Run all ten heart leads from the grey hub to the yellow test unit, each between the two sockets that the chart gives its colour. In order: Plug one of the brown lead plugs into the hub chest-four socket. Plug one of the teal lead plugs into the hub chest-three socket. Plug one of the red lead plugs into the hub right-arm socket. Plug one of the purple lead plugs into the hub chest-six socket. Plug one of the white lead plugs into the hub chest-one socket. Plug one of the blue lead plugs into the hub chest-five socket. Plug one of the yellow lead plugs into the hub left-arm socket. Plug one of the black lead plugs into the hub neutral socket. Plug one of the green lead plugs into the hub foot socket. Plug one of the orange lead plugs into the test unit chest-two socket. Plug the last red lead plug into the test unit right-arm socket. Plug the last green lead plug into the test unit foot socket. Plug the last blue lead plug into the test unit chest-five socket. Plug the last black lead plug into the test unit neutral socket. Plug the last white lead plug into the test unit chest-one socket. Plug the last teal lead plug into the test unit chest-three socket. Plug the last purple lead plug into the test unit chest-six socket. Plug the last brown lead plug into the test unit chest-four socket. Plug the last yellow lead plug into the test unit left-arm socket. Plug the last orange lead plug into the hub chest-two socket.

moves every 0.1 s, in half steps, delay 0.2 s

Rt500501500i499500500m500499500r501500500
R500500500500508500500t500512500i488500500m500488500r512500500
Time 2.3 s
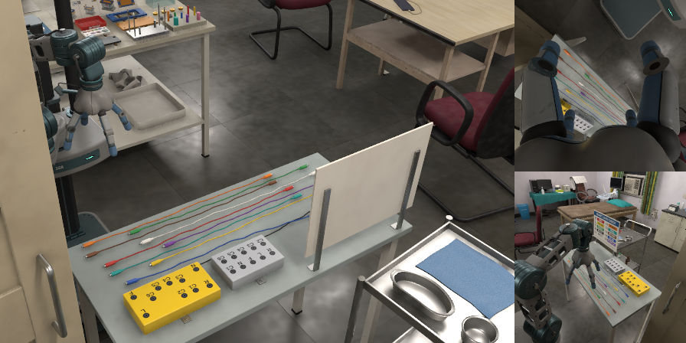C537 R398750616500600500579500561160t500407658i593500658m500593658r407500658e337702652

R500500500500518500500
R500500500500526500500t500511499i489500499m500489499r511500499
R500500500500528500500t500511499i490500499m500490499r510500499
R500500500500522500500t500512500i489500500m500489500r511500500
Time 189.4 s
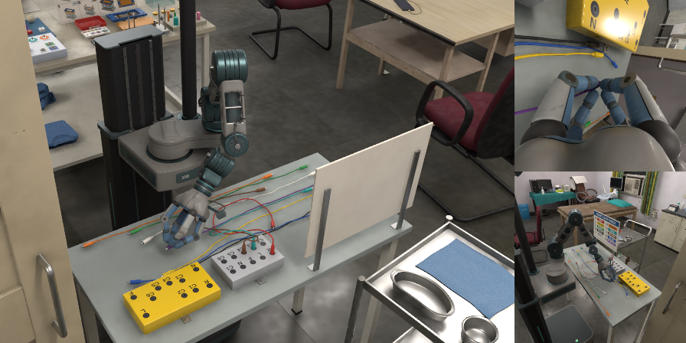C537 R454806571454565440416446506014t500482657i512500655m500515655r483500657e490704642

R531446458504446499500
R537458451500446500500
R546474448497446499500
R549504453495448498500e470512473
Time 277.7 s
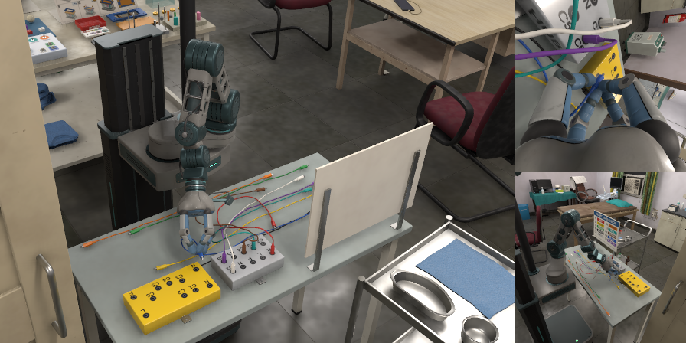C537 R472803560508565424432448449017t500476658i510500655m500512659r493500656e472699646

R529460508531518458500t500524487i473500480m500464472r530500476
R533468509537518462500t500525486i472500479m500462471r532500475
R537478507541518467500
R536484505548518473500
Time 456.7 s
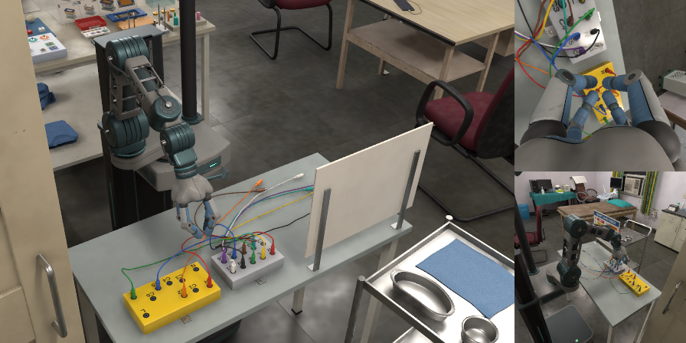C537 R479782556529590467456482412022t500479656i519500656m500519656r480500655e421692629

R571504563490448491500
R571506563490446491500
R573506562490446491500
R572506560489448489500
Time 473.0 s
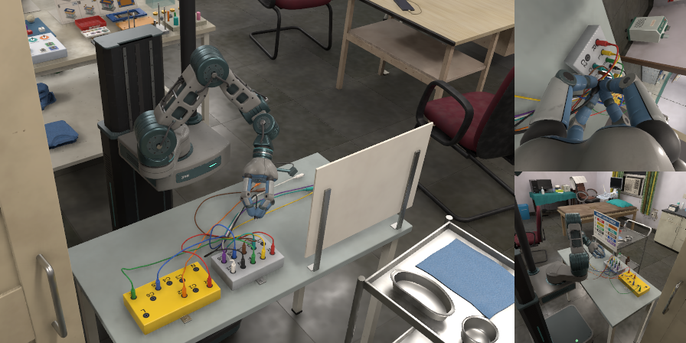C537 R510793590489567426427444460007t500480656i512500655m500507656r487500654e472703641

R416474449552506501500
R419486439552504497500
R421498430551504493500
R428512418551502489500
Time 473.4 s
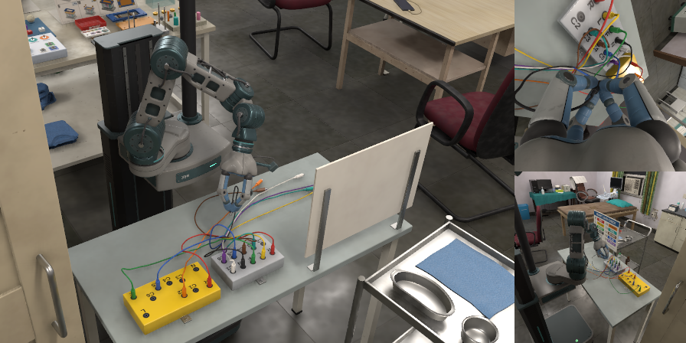C537 R493784583484588456427460445006t500481656i511500655m500506656r488500654e446693630

R432526408549502483500
R440544401542500482500
R452566403531500481500e495548399
R470576417520502486500
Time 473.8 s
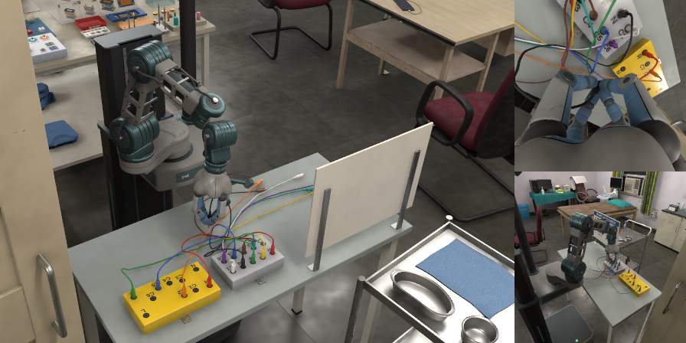C537 R478787569491599490424487436006t500481656i511500655m500506656r488500654e436694621

R485570446510502492500
R500552472
R505528490t500521488
R503510497
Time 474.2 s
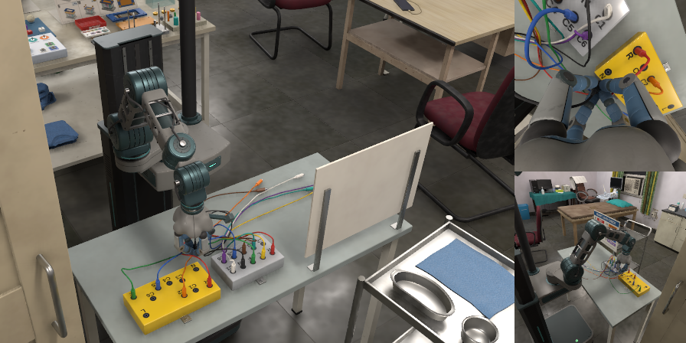C537 R470800553500600507423505436006t500481656i511500655m500506656r488500654e437703603

Rt500516491i475500483m500474481r522500486
Rt500514493i479500487m500478485r518500489
R500500500i478500486
hold
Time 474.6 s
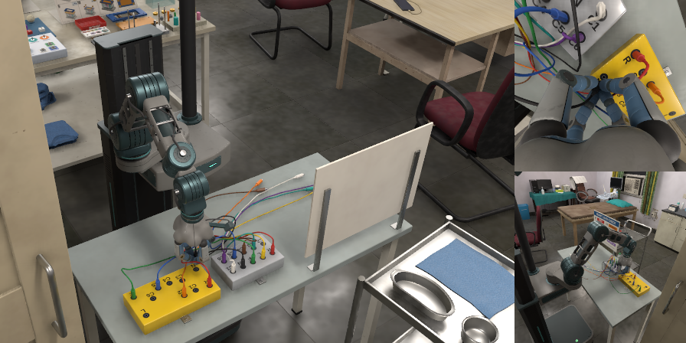C537 R471804551500600507423505436006t500481656i511500655m500507656r488500654e438705601

Rt500513494i480500488m500479486r516500490
R501508497t500510495i484500490m500483489r513500492
R502516495t500509496i486500492m500485491r511500494
R502518495t500508496i488500493m500487492r509500495
R501516497t500507497i489500494m500488493r508500496
R500510496t500506498i490500495m500489494r507500497
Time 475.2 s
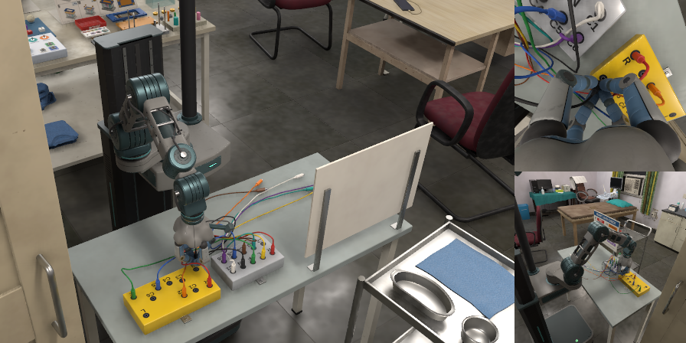C537 R471805551500600507423505436007t500481656i512500656m500507656r487500655e438705600

R502506493m500490494
R503506490t500507497i489500494m500488493r508500496
R501506491t500508496i487500493m500487492r510500495
R502506493t500509496i486500493m500486492r510500495
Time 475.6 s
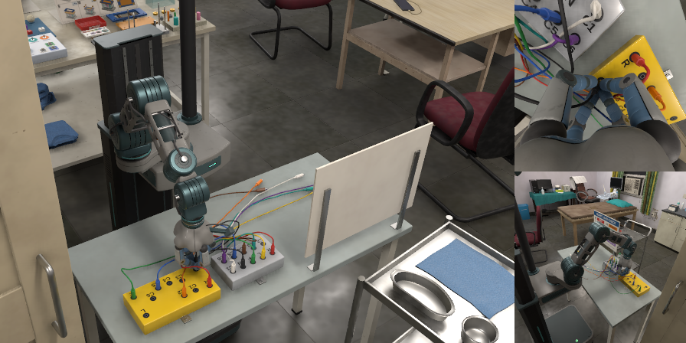C537 R471807550501600507423505436008t500480656i512500656m500507656r487500655e439706599

R502506493t500508496r509500495
Ri487500493
hold
hold
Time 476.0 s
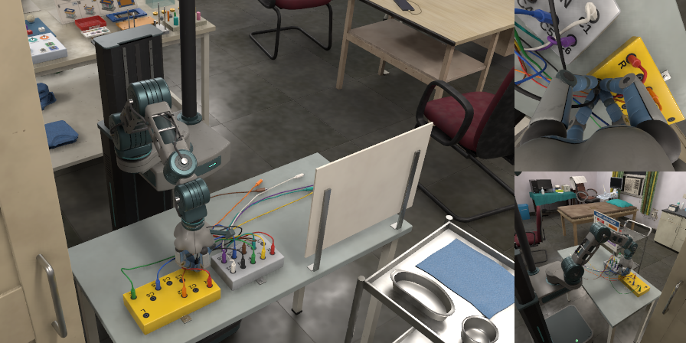C537 R472808548501600507423505436007t500481656i512500656m500507656r489500654e439707598

R500512500t500510495i483500490m500483489r512500493
R498518501t500519490i471500480m500471478r524500484
R498524501t500525485i463500470m500463468r531500476
R499528503r531500476
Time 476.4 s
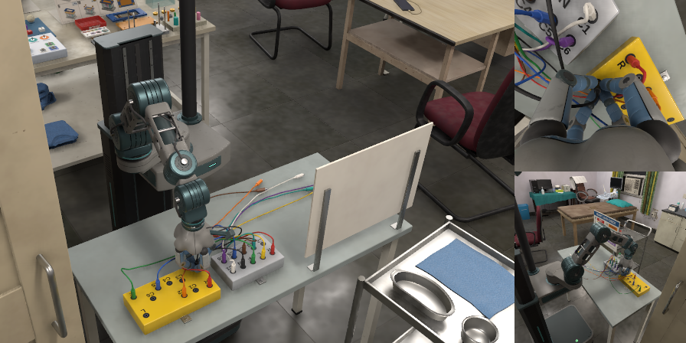C537 R472808548501600507423505436007t500481656i512500656m500507656r489500654e440707598

R499528503
hold
hold
R498514501t500519489i470500477m500469475r525500482
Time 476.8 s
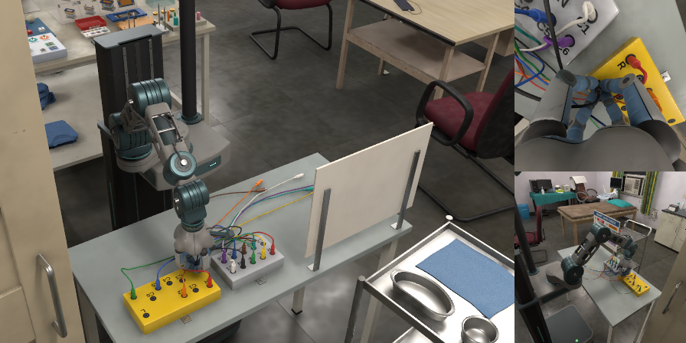C537 R472809548501600506423505436005t500482655i511500656m500506656r490500653e440707597

R500502500500500500500t500517491i473500481m500472479r522500486
R500502500t500513494i480500487m500481486r515500491
R500502500t500504499i496500496m500499496r501500499
Rt500498502i508500501m500513501r491500504
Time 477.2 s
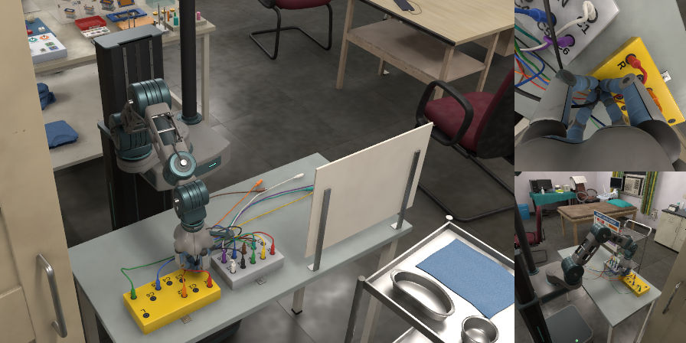C537 R472809548501600506423505436006t500482655i511500656m500506656r490500653e439707598

Rt500497502i509500502m500513502r489500504
Rt500498502i510500503r489500505
R500500500i508500502r494500502
R501492504498500501500r499500500
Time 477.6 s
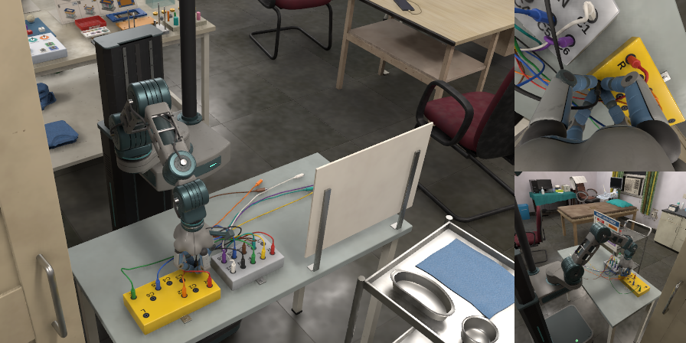C537 R472809548501600506423505436017t500479657i517500656m500515656r483500656e439707598

R502484506496500501500m500502500
R503480507494500502500
R505480507494500500500t500500499i498500499
R505480507494500500500i497500499
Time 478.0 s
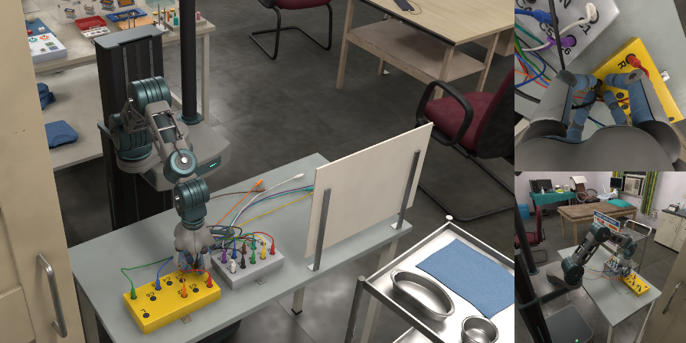C537 R472807549501600505423504436023t500478658i524500658m500520658r478500657e439706599

R502482506496500501500
R501488504
R501496502498500501500
hold
